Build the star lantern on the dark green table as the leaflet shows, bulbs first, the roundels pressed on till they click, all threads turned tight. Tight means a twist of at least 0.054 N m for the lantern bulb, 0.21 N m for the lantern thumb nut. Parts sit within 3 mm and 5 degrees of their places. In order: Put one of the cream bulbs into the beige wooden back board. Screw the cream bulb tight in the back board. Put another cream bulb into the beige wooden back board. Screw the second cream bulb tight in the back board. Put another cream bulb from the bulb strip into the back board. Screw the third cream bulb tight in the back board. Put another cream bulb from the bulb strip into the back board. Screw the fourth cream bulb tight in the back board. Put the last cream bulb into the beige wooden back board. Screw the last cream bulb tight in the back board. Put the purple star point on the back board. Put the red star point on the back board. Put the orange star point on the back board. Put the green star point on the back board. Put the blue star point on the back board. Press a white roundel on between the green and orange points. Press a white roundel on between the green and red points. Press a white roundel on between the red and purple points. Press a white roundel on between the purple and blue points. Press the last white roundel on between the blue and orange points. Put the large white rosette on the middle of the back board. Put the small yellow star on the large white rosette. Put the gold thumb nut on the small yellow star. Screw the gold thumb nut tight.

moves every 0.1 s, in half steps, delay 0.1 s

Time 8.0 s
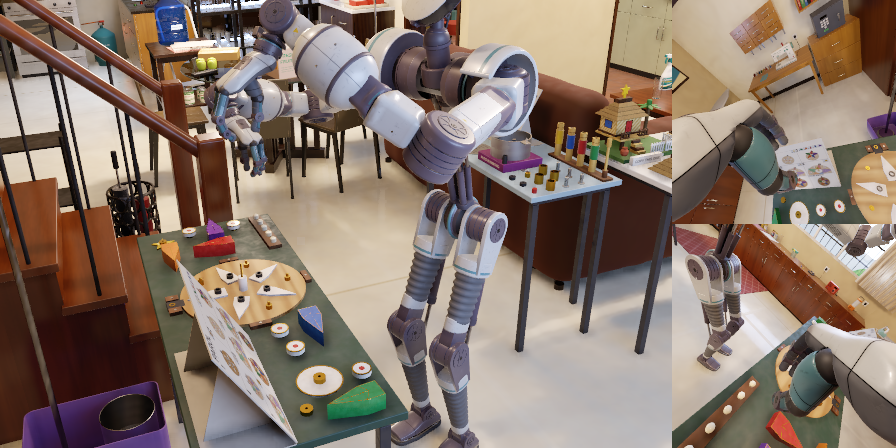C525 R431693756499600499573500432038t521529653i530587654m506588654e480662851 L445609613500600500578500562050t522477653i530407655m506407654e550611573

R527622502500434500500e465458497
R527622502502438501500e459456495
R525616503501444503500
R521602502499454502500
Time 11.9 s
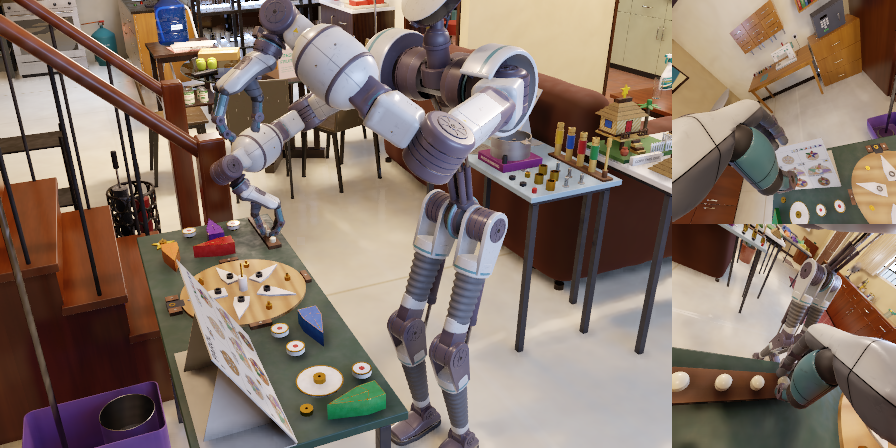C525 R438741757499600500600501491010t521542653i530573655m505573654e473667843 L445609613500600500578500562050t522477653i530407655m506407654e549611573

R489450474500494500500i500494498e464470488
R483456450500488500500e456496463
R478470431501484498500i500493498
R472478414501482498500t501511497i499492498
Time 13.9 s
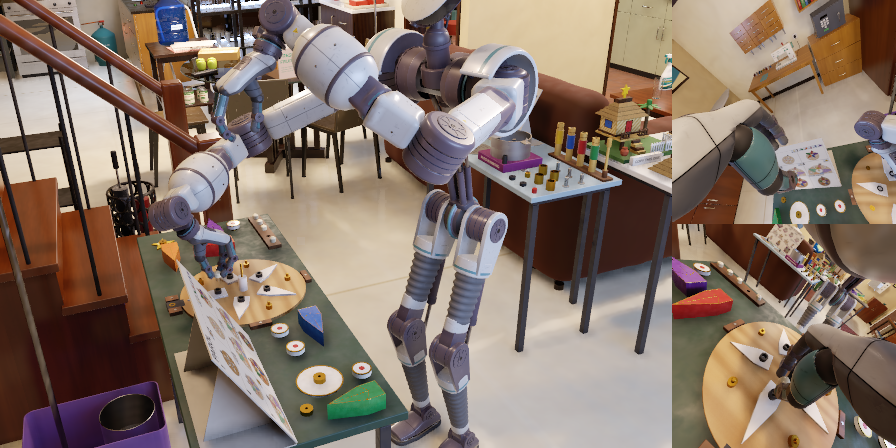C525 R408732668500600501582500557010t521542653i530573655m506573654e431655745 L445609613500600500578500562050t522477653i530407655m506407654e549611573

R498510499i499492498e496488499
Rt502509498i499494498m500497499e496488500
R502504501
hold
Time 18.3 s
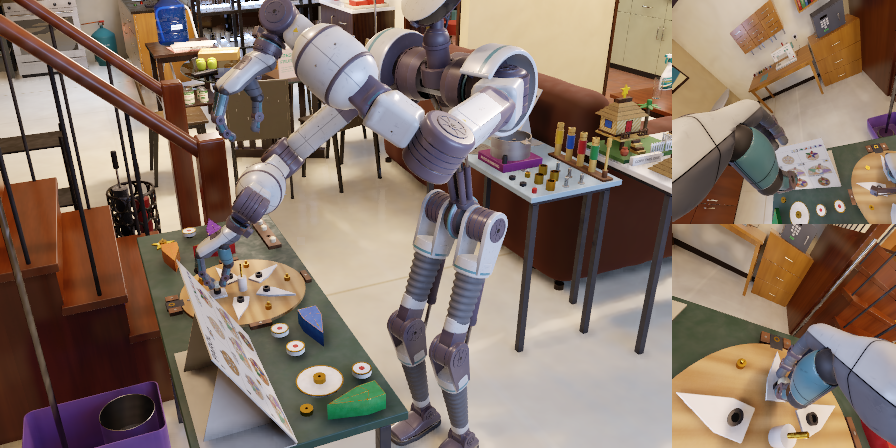C525 R408738666501600498402501518010t521543653i530572655m506574655e454693775 L445609613500600500578500562050t522477653i530407655m506407654e549611573

R499496497504548501500
R501496498504518501500
hold
hold
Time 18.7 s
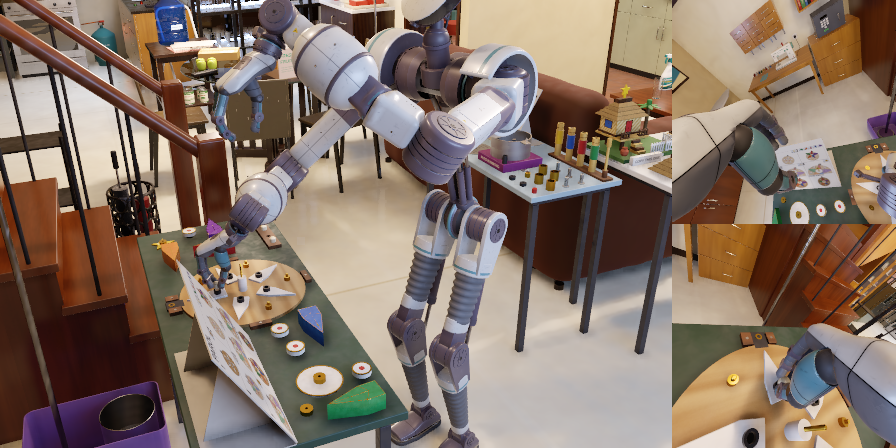C525 R408738666500600499408500539010t522543653i531572655m506574654e456696767 L445609613500600500578500562050t522477653i530407655m506407654e549611573

R502498501t502509498i499494498m500496499
R502502501502498501500t501503499i500498499m500499499
R502502501500496500500t500499500i500501500m500501500
R502502501500494500500
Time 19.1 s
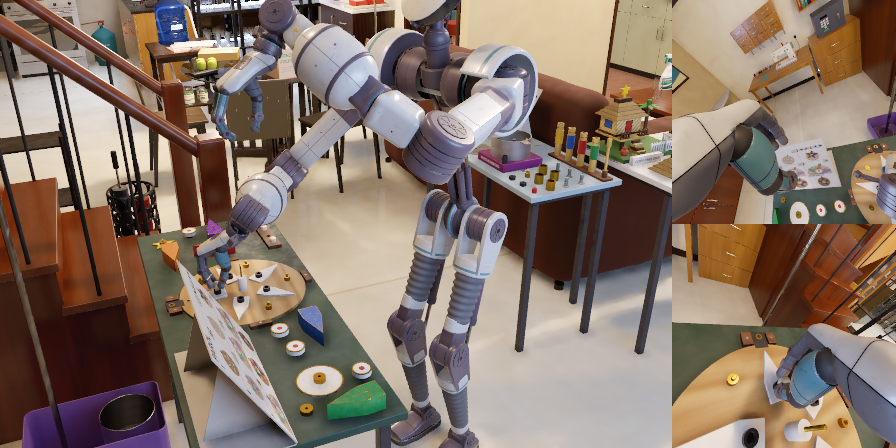C525 R408739666499600500407500538012t522542653i531573655m506575654e456696768 L445609613500600500578500562050t522477653i530407655m506407654e550611573

R502502501500484500500t500499500m500501500
R502500501500468500500t500499500i500501500m500501500
R502500501500444500500t500497500i500503500m500503500e480468565
R502500501500422500500t500495500i500506500m500505500
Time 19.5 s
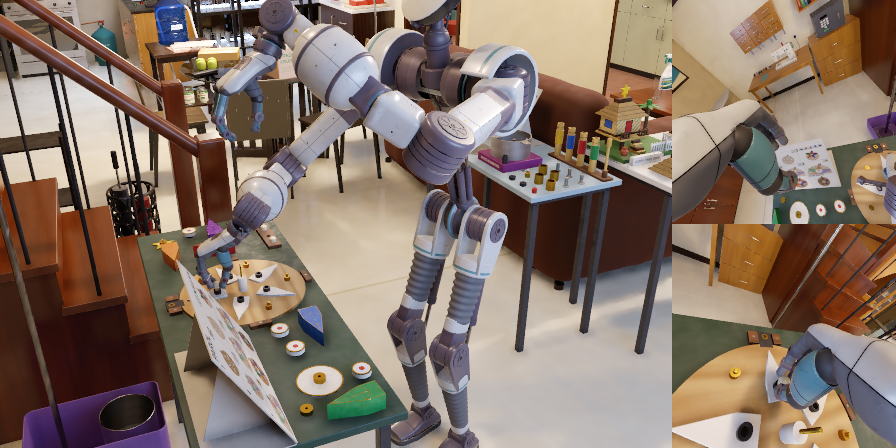C525 R409739666499600501401499515015t522540653i531575655m506577655e454692775 L445609613500600500578500562050t522477653i530407655m506407654e550611573

R503498503500402500500i499506499m500505499
R504500506498392499500i499503500m500502500e471428607
R502498505496396499500t499499500
R500498504497402497500
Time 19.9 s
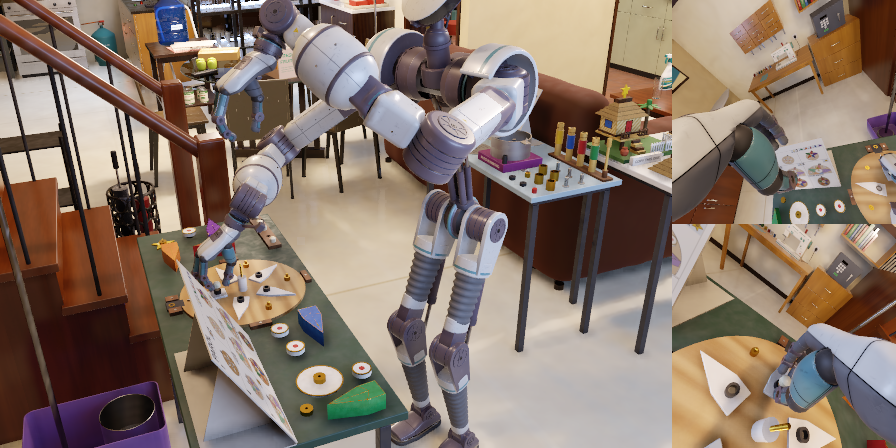C525 R409739667499600502417500444024t522536653i530580655m506581654e448679794 L445609613500600500578500562050t522477653i530407655m506407654e549611573

R500498504497412497500m500499500
R499498504496422499500
R499498504497428497500e473442513
R497498503497430497500e464432499
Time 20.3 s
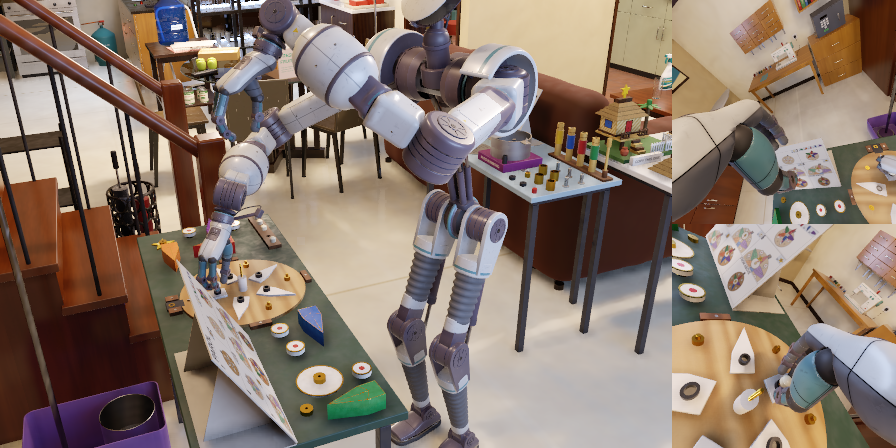C525 R410739667499600502464501407024t521536653i530580655m506580655e442666801 L445609613500600500578500562050t522477653i530407655m506407654e549611573

R495496502497434497500e460428486
R497500503499438497500e468450477
R495498502501438498500
R497500501501434498500
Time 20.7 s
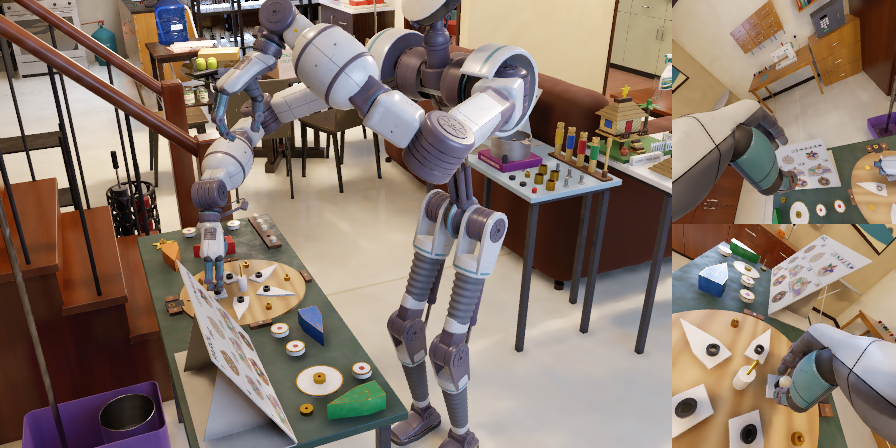C525 R409739668499600501511501401024t521536653i530580655m506580654e436656796 L445609613500600500578500562050t522477653i530407655m506407654e550611573

R497498501499430497500
R497498501501428498500
R496498499503418499500
R494498498503404499500e481506396
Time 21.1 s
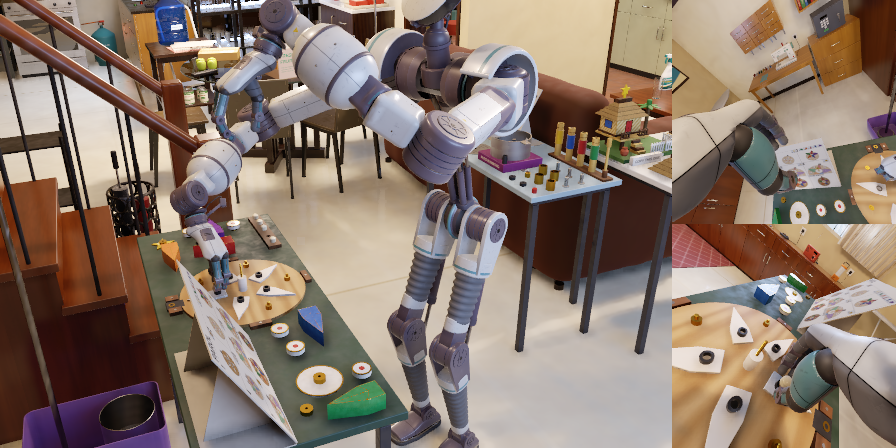C525 R409739668499600500561500421024t521536653i530580655m506580654e434659785 L445609613500600500578500562050t522477653i530407655m506407654e549611573

R494500498503392499500
R495498496504388500500
R498498495504388500500e489484371
R497498497504388501500
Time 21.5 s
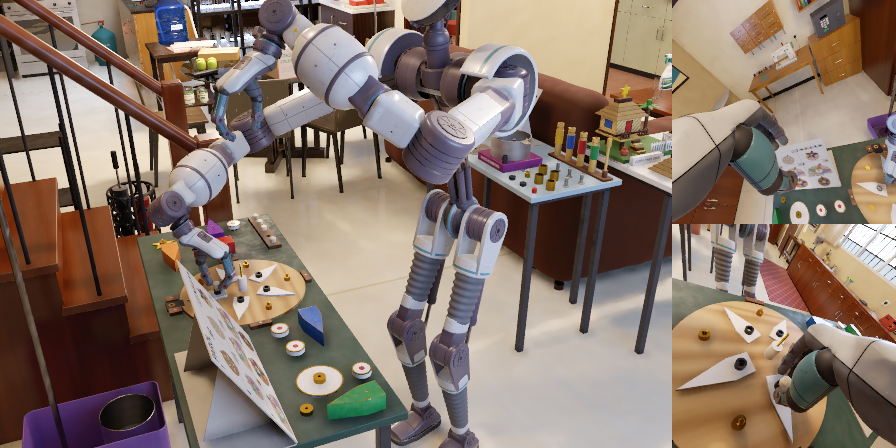C525 R408739668500600498599500490024t521536653i530580655m506580654e431659760 L445609613500600500578500562050t522477653i530407655m506407654e550611573

R497496497506396502500
R500498496506412502500
R500498496506438502500e498482450
R498498499504464501500
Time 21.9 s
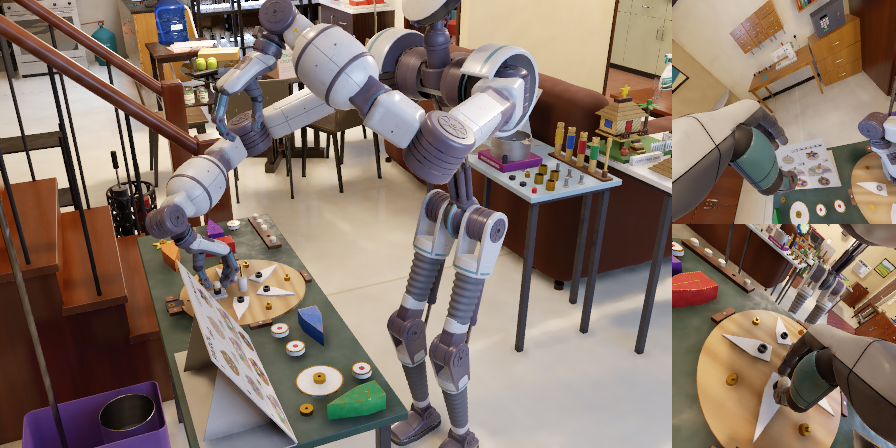C525 R408739667500600499586501551024t521536653i530580655m506580654e431655745 L445609613500600500578500562050t522477653i530407655m506407654e550611573

R497498501504484501500
R500498500502494501500
R501500498
hold
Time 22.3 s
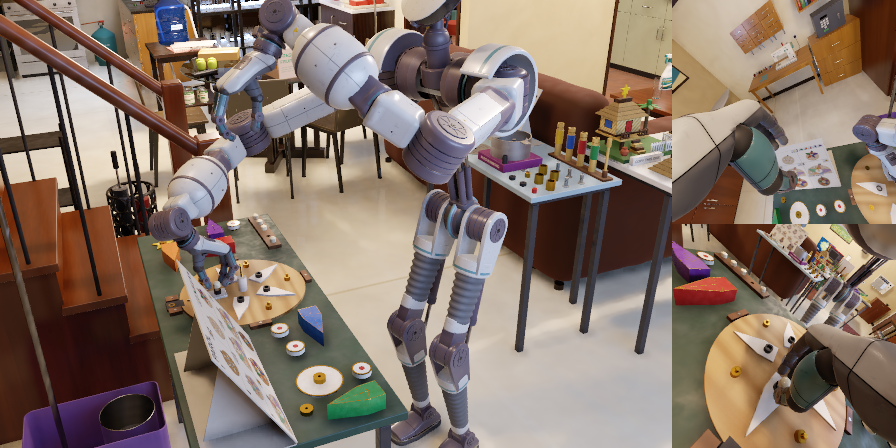C525 R407738668500600500582500557024t521536653i530580655m506580654e431654744 L445609613500600500578500562050t522477653i530407655m506407654e549611573

Ri500498500
Rt500503500i500495500m500496500
R498500499500502500500t500505500i500494500m500495500
Ri500493500m500495500
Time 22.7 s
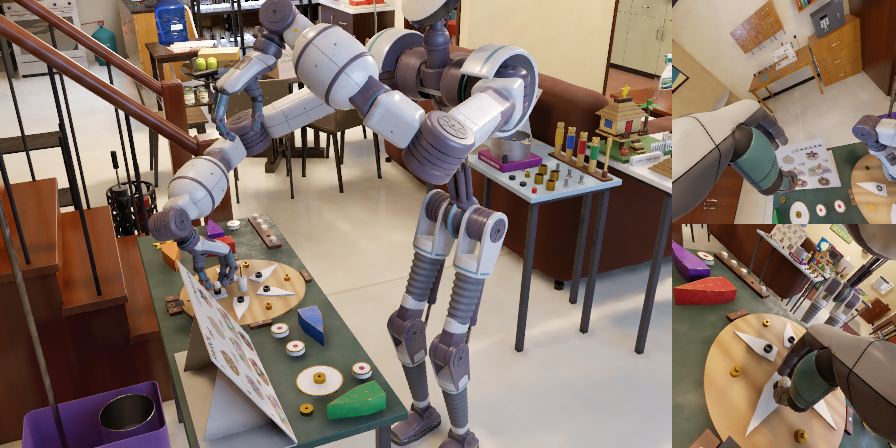C525 R407738667500600500582500557018t521538653i530576655m506577655e431654743 L445609613500600500578500562050t522477653i530407655m506407654e549611573

R498500499500504500500t500504500i500493500m500495500
R501500498500512500500t500504500i500498499m500499500
R500500500500524500500t500501500i500497499
R500502500500544500500t501505499i500494498m500498499
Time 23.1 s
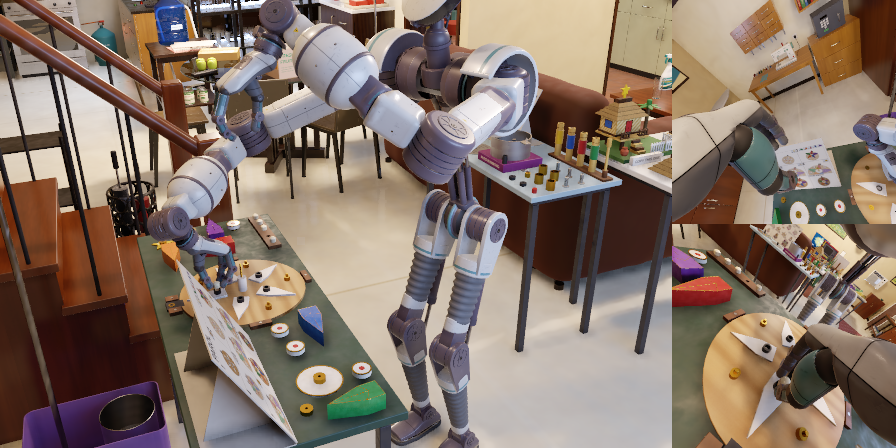C525 R407738667500600500587500549013t521541654i530573655m506575655e431655744 L445609613500600500578500562050t522477653i530407655m506407654e549611573

R502502501500564500500t501509497i500491497m500496498
R501502503498584499500t501508497i499492497e499512568
R503502503496602499500t501508497i499492497
R503500503496612499500t501510497
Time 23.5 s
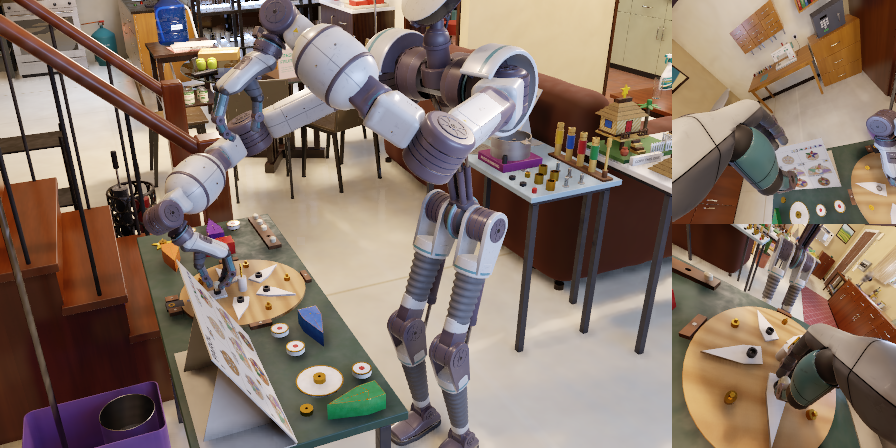C525 R408739668499600501600501491011t521541653i530571655m506573654e431658758 L445609613500600500578500562050t522477653i530407655m506407654e550611573

R503500503496614499500i500492498e510510627
R504500501496610499500
R504500501496604500500
R504500501496594500500e516490601
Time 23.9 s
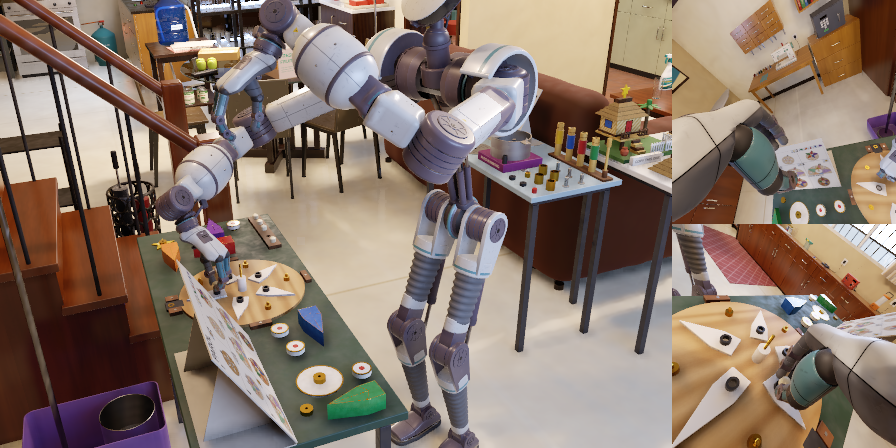C525 R408739668500600502562502422010t520542653i530571655m506574654e433659782 L445609613500600500578500562050t522477653i530407655m506407654e550611573

R504500501494580500500
R503500499496568500500
R503500499496564500500
R504500500496562500500e513500542
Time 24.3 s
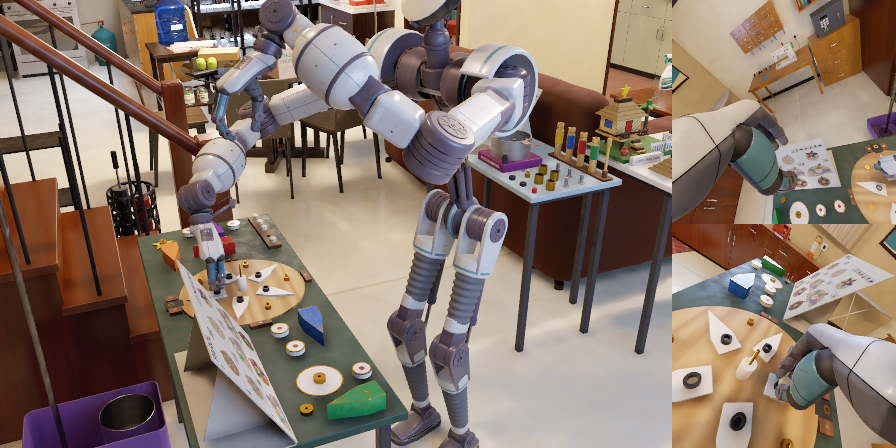C525 R408739667500600501512501401010t520542653i531570655m506574654e436657795 L445609613500600500578500562050t522477653i530407655m506407654e550611573

R504500500497562501500e526530536
R503500497499562502500e539560526
R501498498499564502500t504511497e540566518
R501500498499568502500
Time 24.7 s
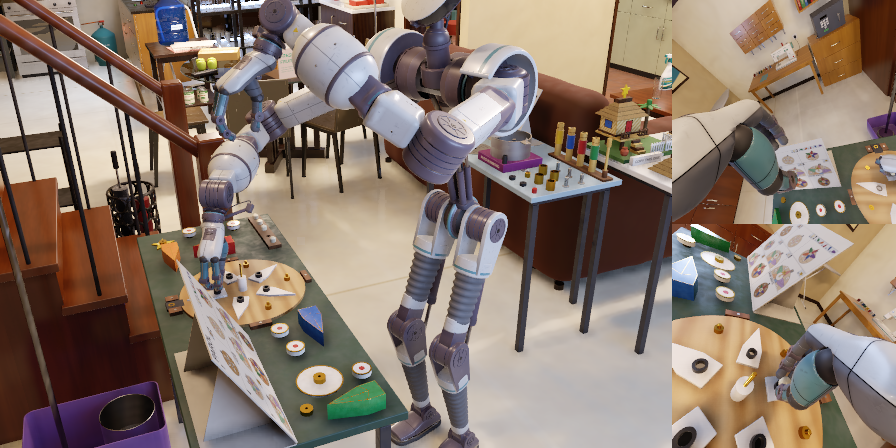C525 R409739667501600500466501406010t520542653i531570655m506574654e442666800 L445609613500600500578500562050t522477653i530407655m506407654e550611573

R501500498499572502500
R501498498499576502500
R501500496501588503500
R500500496503602503500
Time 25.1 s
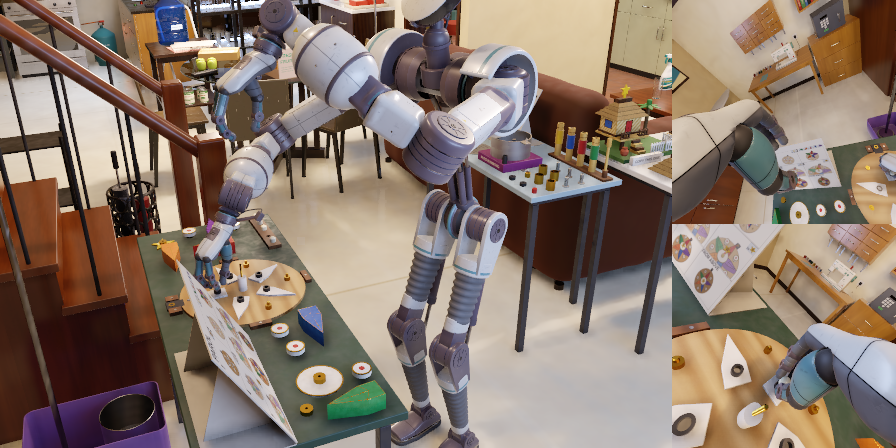C525 R409739667502600499420501440010t522543653i531571655m506574654e448678797 L445609613500600500578500562050t522477653i530407655m506407654e549611573

R498500495503610503500e531578407
R497500497504612501500
R497500497504604501500e517548386
R499500497504590501500
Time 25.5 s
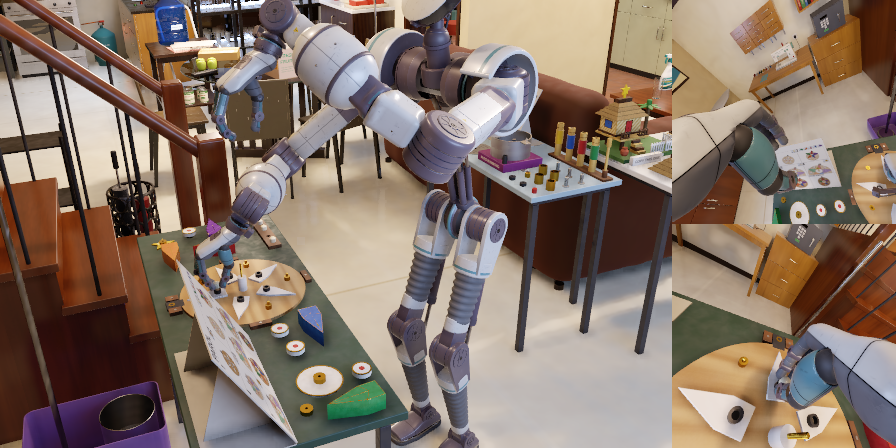C525 R408739666501600498401502515010t522543653i531571655m506574654e454693776 L445609613500600500578500562050t522477653i530407655m506407654e549611573

R501498498506556502500t501509497m501496498
R503498499506522502500
hold
R500498500502500501500t500506499i499495498m500497499
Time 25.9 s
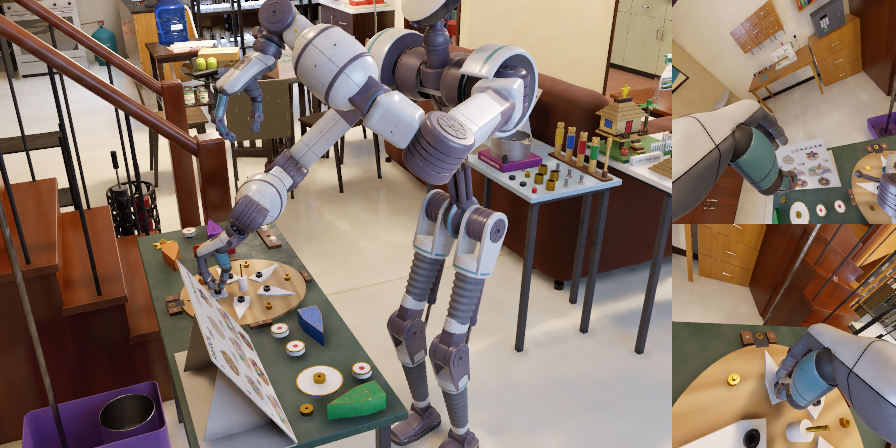C525 R408739666500600500408500539010t522543652i531570655m506575654e456696767 L445609613500600500578500562050t522477653i530407655m506407654e549611573

Rt500505499i499496498
R502498501t500502500i500498500m500499500
Rt500500499i501500500m501500500
R501498503500498500500i501500500m500501500
R501500503500496500500t500499500i500501500
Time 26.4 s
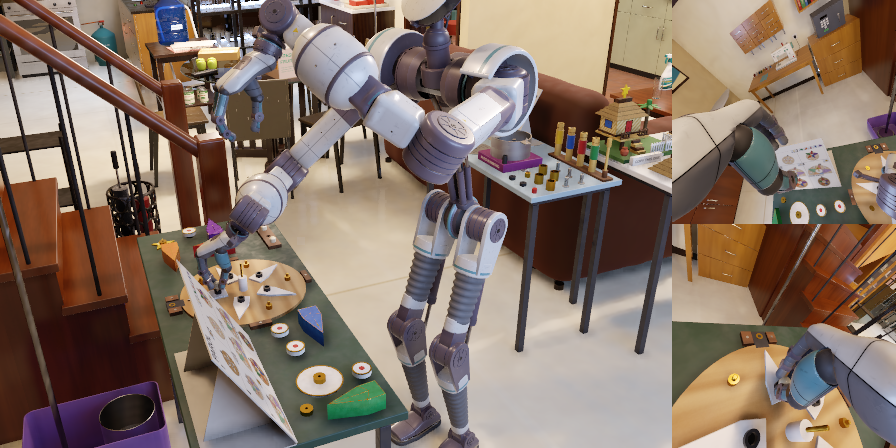C525 R408739666500600500408500538012t522541652i531572655m506576655e456696768 L445609613500600500578500562050t522477653i530407655m506407654e550611573

R502500501500486500500t500499500m500501499e491488518
R502500501500472500500t500498500i499503499m500503499
R501500503500448500500t500496500i499504499m500505499
R503500503500424500500t500497500i500505499m500504500
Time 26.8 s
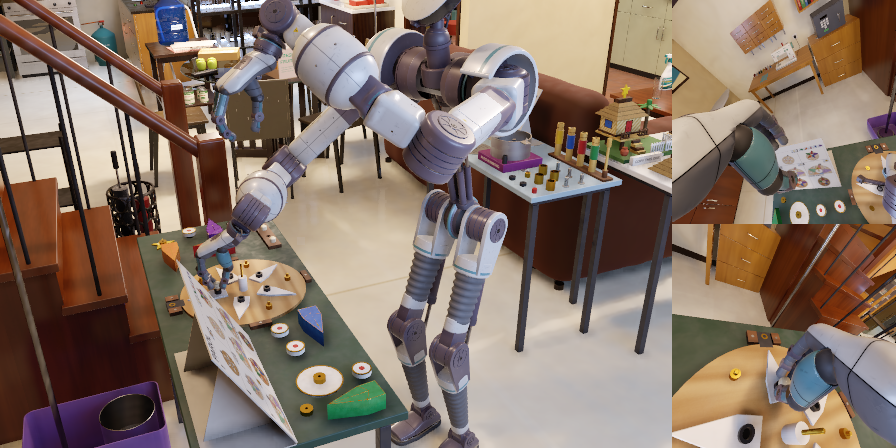C525 R408739666500600501402500517017t522539652i530574654m506579654e454692774 L445609613500600500578500562050t522477653i530407655m506407654e550611573

R503500503500406500500t500499500i500503500m500501500e472442603
R503498503498394499500i500504500
R502498505496396499500t500499501m500499501
R502498505496404499500
